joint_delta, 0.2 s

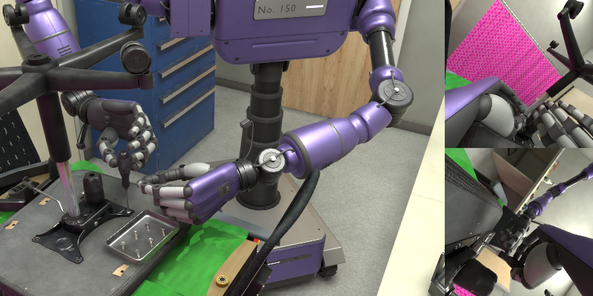R joints 6 119 -66 133 -101 -67 82, 537 -620 901, 98 -18 -4, 18 98 -2, 26, tips 25 59 216, 37 111 220, 7 111 220, -22 104 212, -48 108 191. L joints 72 -13 -94 64 6 6 145, 581 -567 848, -52 -84 -14, -85 53 0, 0, tips 28 -72 212, 38 -101 215, 3 -75 120, -17 -71 108, -37 -70 97. Torso joints 329. Camera 1647 -705 1605, -81 26 -52, 29 96 2

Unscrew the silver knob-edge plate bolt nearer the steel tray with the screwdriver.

R499497500498499501504485t512527491i499483495m500491497r500500500 L500499500499500501500519t498522505i496485504m499499510r500500507l500502507
